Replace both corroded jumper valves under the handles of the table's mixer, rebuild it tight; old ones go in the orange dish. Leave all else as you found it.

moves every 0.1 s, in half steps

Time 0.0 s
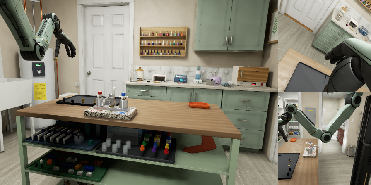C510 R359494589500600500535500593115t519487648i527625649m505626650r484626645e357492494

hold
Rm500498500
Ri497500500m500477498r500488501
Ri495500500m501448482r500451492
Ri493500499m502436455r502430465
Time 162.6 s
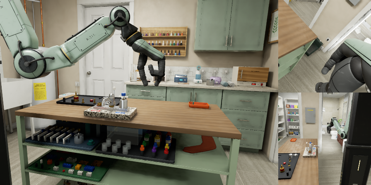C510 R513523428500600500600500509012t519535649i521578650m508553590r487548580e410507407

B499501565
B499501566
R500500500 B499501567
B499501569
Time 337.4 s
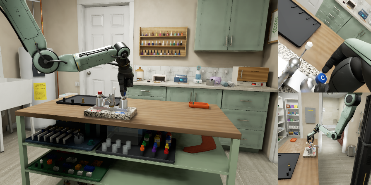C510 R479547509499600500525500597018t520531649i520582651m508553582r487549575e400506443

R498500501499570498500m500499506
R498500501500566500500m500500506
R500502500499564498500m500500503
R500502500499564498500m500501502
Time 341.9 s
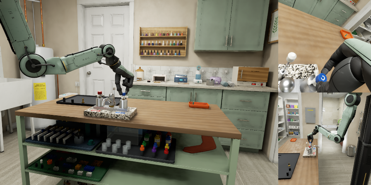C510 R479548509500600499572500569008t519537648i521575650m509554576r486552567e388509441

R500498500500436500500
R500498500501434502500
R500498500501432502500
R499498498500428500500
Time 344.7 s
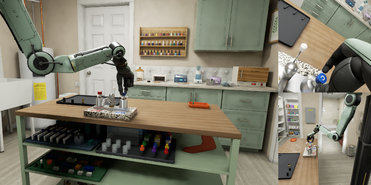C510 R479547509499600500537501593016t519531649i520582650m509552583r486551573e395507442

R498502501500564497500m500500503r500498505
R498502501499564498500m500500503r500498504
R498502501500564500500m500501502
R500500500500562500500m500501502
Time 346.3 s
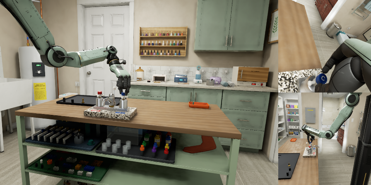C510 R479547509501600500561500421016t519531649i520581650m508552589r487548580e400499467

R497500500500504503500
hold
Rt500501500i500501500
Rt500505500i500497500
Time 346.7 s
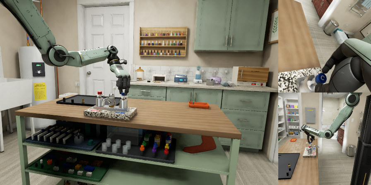C510 R478547509500600500558500418016t519532649i520581650m508552589r487548580e400498467

hold
Rt500505500
Rt500504500i500496500
Rt500499500
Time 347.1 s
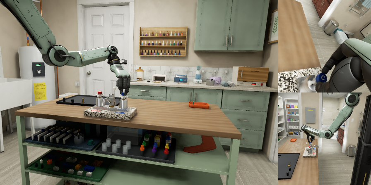C510 R478547509500600500558500418010t519536649i520578650m508552589r487548580e400498467

Ri500496501
Rt500506498i500496499r500500499
Rt501514497i502490497m500500497r500500497
R500500500t502520494i503484494m500500496r500500496
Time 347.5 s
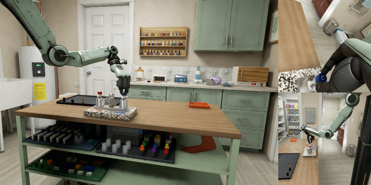C510 R478547509500600500558500418009t519536649i521576650m508552588r487548579e400498467

hold
R502500499500484500500i502484495m500500496r500500497
R502500499500464500500m500500496r500500497
R500498500500444500500m500500496r500500497
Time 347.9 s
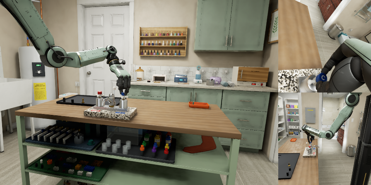C510 R478547509499600500568500427007t520538648i521576650m508552583r487548574e398500464

R500500500502426499500m500500496r500501497
R500500500502420499500m500500496r500501497
R500498500502422499500
R500498500502426499500m500501497r500501497
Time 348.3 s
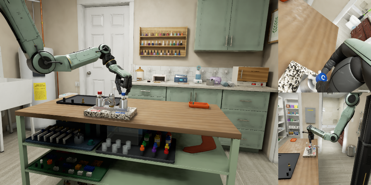C510 R478547509499600499597501475007t520538648i521576650m509552578r487549571e389507452

R500498500502430499500
R500498500502432499500
R500498500502434499500m500501499r500502498
R500498500502436499500
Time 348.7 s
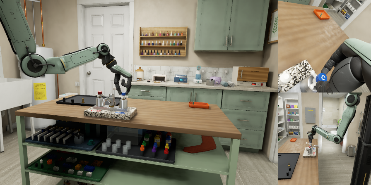C510 R478547509500600500596500527008t520538648i521576650m509554576r486551568e385510444

R501498502500438500500
R501498502500438500500
R500498500502436499500
R500498500502436499500
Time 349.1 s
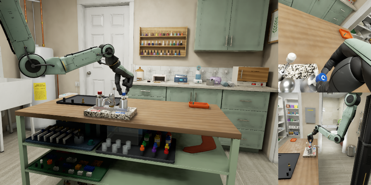C510 R479547509501600500573500568008t520538648i521576650m509554576r486552567e388509441

R500498500501436502500
R501498502500434503500
R501498502500432500500
R498498501500428500500
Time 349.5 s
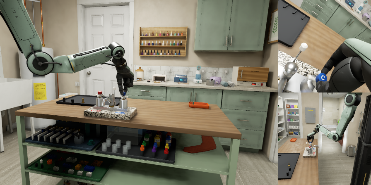C510 R479547509500600500531500595008t520538648i521576650m509554576r486552567e397507443

R498498501500422500500
R498498501498418501500
R498498501498416501500
R500498500500418503500
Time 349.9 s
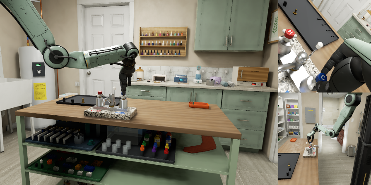C510 R479547509501600500471500596008t520538648i521576650m509554576r486552567e413499448

R500498500500428503500
R498496501498442501500
R497496500500456500500
R499496498500472500500
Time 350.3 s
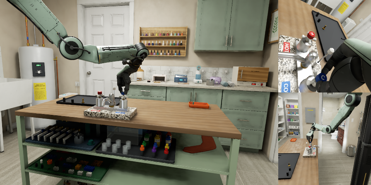C510 R479547509500600500432500573008t520538648i521576650m509554576r486552567e425489454

hold
hold
hold
R500490500
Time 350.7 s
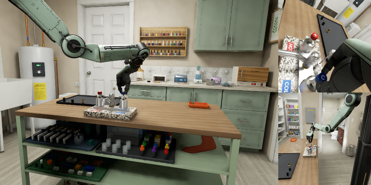C510 R479546509500600500428500569008t520538648i521576650m509554576r486552567e426488455

R498476501
R491456509500504500500
R481442518500506500500
R460446540500508500500
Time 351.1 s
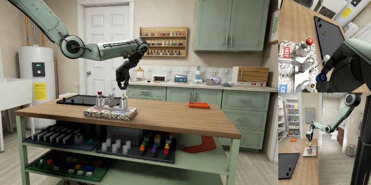C510 R477537511500600500430500571008t520538648i521576650m509554576r486552567e425489456

R437458564498510501500
R426476576498512501500
R424492580500512500500
R423508578501510502500
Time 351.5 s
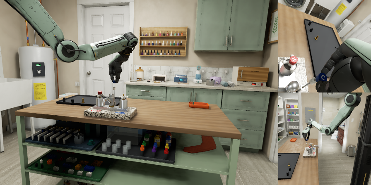C510 R462531526501600499436501577008t520538648i521576650m509554576r486552567e416494460

R423516578501510502500
R425524577501512502500
R425532577501512502500
R428540575503512500500
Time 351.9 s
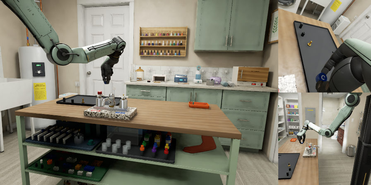C510 R447535541500600499442501581008t520538648i521576650m509554576r486552567e406497465

R430548571503512500500t500518495
R433554569502510499500
R437562566502510499500
R442574560503512500500
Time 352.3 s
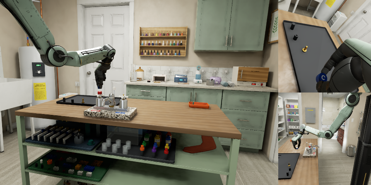C510 R431548558500600499449501586008t518538648i521576650m509554576r486552567e398499468

R449582553503512500500
R460590540502512499500
R470592531502512499500
R483580517502508499500t505518495
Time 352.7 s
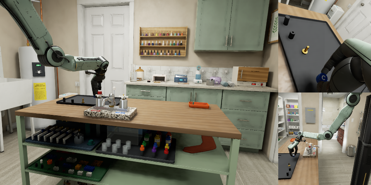C510 R421567568500600499457501590008t517538648i521576650m509554576r486552567e393499471

R493564507502506499500
R498546501
R502526499
R502512499
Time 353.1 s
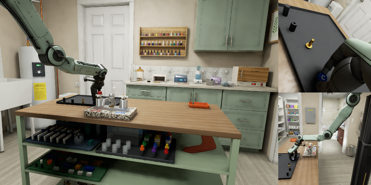C510 R420577569500600499460501591008t519538648i521576650m509554576r486552567e394498473

hold
hold
hold
Rt501509498i501492498
Rt500499500i500499500
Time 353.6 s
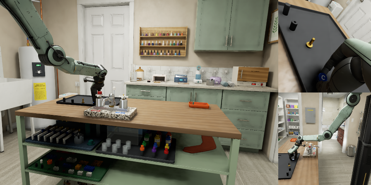C510 R420578569500600499460501591008t519538648i521576650m509554576r486552567e394498473

R500500500500502500500i500501500
hold
R500498500t501500500i500501500
R500496500i500501500
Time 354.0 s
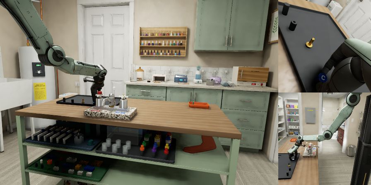C510 R420577569500600499460500592011t518536649i521578650m509554576r486552567e393498473

R500488500t500495500i499505500m500500501r500500501
R500474500t500489499i499509499m500499506r500498505
R500450497500510500500t500491500i499507500m500499507r500499506
R504432495500520500500t501495500i500503500m499500507r500499506
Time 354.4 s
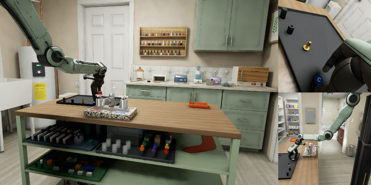C510 R421571569500600500463500593023t519527648i520586650m509553581r487551571e392500470

R512420486500528500500m499500507r500499506
R522414475500534500500i500499500m500500503r500498505
R534416464500536500500m500500503r500498505
R544422455498538501500m500500502
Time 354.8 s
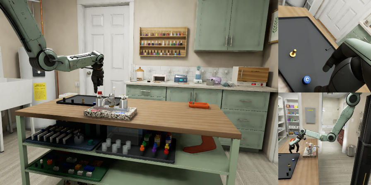C510 R425553564501600501487500599024t519526649i520586650m508553586r487549578e388504462

R553432446498538501500
R559440442498538501500m500500502
R561448438498538501500m500500502
R563456434498536501500
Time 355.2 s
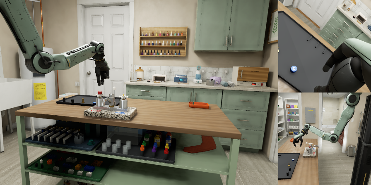C510 R435541553500600501512499599024t519526649i520586650m508553588r487548580e387507455

R567464431497536500500
R570470429497538500500
R572476428499538498500
R572482428499538498500
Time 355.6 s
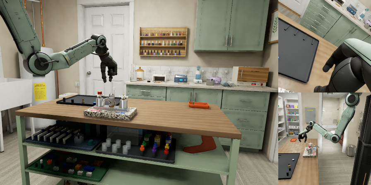C510 R452532536500600501542499591024t519526649i520586650m508553589r487548580e388508450

R570490426497538500500
R572498425498538501500
R573510427498538501500
R572522428497538500500
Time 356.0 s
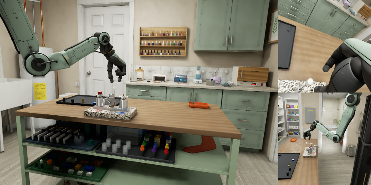C510 R465531522499600501564500577024t519526649i520586650m508553589r487548580e389508446

R563542436499538498500
R552560449499536498500
R531572468499526498500
R511572488499514498500
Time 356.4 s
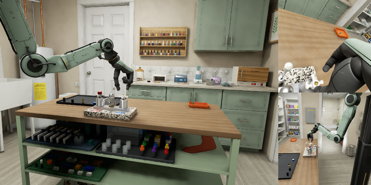C510 R478541509499600501582501557024t519526649i520586650m508553589r487548580e388509442

R500560497499506498500
R500540500499502498500
R500520500
hold
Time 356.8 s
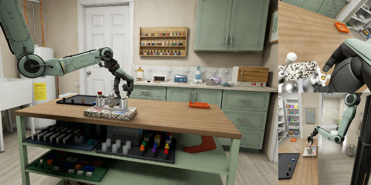C510 R479552509499600500584501554024t519526649i520586650m508553589r487548580e386510441

hold
hold
Rt500503500i500497500
Rt500505500i500495500
hold
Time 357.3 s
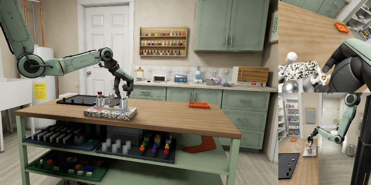C510 R479552509500600500584500554019t520530649i520583650m508553589r487548580e386510441

Rt500504500i501495500
Rt500504500i501495500
Ri501495500
Rt500504500i500495500
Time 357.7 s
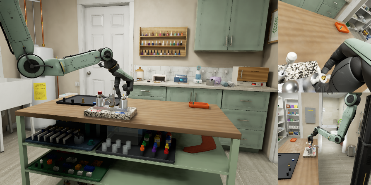C510 R479552509500600500584500554013t520534649i521578650m508553589r487548580e386510441

Rt500504500i500495500
Rt500504500i500495500
Rt500504500i500499500
Rt500502499i501496499
Rt500508498i501490497m500500497r500501497
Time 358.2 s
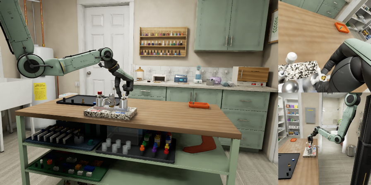C510 R479552509500600500584500554008t520537649i521575651m508553589r487548580e386510441

Rt501513496i502485495m500500496r500500496
Rt501514496i502485495
R500496500t501515496i502484495m500500496r500500497
R500486500m500500496r500500497
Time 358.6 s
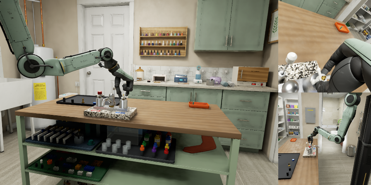C510 R479552509500600500584500554006t520538648i521573650m508553585r487548575e386510441

R500472500m500500496r500500497
R500454500m500500496r500501497
R494440509m500500496r500501497
R486428525
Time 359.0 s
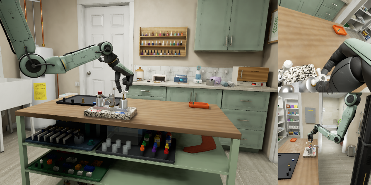C510 R478543509500600500584500554006t519538649i521573650m508553580r487549571e387509442

R474432547m500500497r500501497
R463448570
R454472584m500501497r500501498
R451490590
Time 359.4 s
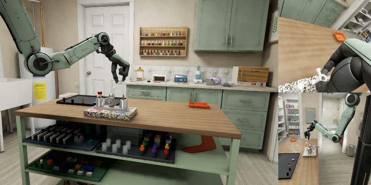C510 R471532523500600500584500554006t519538649i521573650m508554577r487550569e389508450

R451506590i502485495r500501499
R451518588
R452532585
R457544581
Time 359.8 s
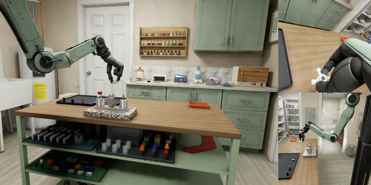C510 R460535543500600499584500553007t519538649i521573650m508554575r486551568e388506458

R460556575
R464568567
R469578556
R475588544
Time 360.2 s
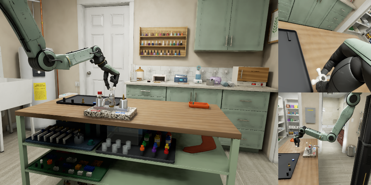C510 R452550558500600499584501554007t519538649i521573650m508554575r486551568e387504464

R481592535
R487592524
R494584512
R498566504
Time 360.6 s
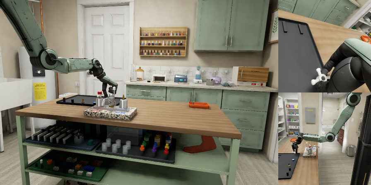C510 R449567563500600499584501554007t519538649i521573650m508554575r486551568e386502468

R500548500t502515495
R500532497
R500518497
hold
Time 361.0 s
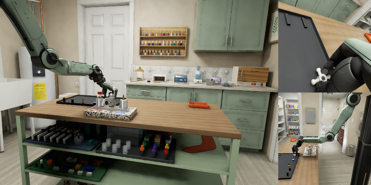C510 R449577564500600500584500554007t520538648i521573650m508554575r486551568e387502469

hold
Rt502512497i502488496
Rt501504499i501495499
Rt500499500i500501500
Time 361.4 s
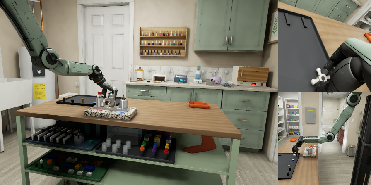C510 R449577564500600500584500554007t520537648i521573650m508554575r486551568e387502469

R500500500500498500500
Ri500501500
R500498500t500499500
R500488500t500498500i500502500
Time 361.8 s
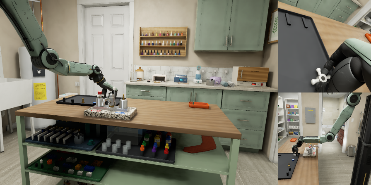C510 R449577564500600500584500555010t520536648i521575650m508554575r486551568e387502469

R500474500500502500500t500493500i499508499m500500502r500499503
R502452499500498500500t500490500i498511499m500496505r500499506
R502432499500492500500t500489500i499512500m500500507r500499506
R506414491500486500500t500489500i499511500m500500507r500499507
